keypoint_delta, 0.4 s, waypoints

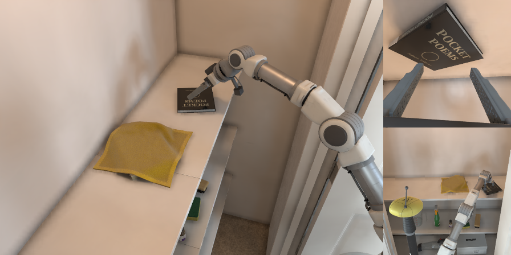R 15 580 907, -53 74 41, -62 0 -79, 80. Camera 648, -1 64 77, 100 2 0

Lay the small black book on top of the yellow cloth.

R515501518503501502500501504
